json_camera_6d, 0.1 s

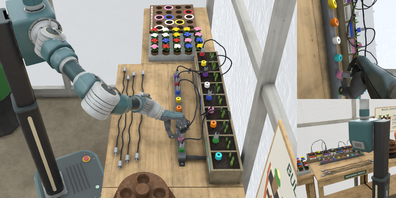R 138 154 1520, 39 91 12, 87 -41 29, 16, tips 17 25 107, 17 69 107, 6 43 74, -10 40 66, -22 39 59. Base. Camera 1192, -3 -74 -67
{"arm": {"position": [0.138, 0.154, 1.520], "rotation": [-0.312, 0.009, 0.950, 0.866, -0.408, 0.288], "gripper": 0.016, "thumb": [0.017, 0.025, 0.107], "index": [0.017, 0.069, 0.107], "middle": [0.006, 0.043, 0.074], "ring": [-0.010, 0.040, 0.066], "little": [-0.022, 0.039, 0.059]}, "base": [0.000, 0.000, 0.000]}

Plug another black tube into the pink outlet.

{"arm": {"position": [0.139, 0.151, 1.519], "rotation": [-0.312, 0.007, 0.950, 0.867, -0.407, 0.288], "gripper": 0.015, "thumb": [0.017, 0.026, 0.107], "index": [0.017, 0.068, 0.107], "middle": [0.006, 0.043, 0.074], "ring": [-0.010, 0.041, 0.069], "little": [-0.021, 0.039, 0.059]}, "base": [0.000, 0.000, 0.000]}
